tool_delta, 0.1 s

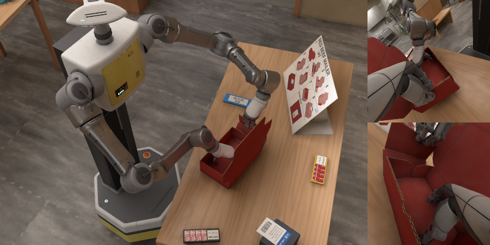R 113 1574 1013, 1 100 -1, 100 -1 -9, 89, tips 10 0 134, 25 102 136, 7 109 135, -11 102 131. L 230 1455 1149, 8 99 9, 64 -12 76, 2, tips 17 -40 134, 24 -58 134, 7 -58 135, -12 -59 132. Base. Camera 1592, -4 78 62, 100 5 0

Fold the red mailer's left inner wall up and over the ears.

R499498515501501500485t500512501i499494500m499495500r500500500 L498515503505500500515t499508500i500490501m500490501r500492499 B500500500
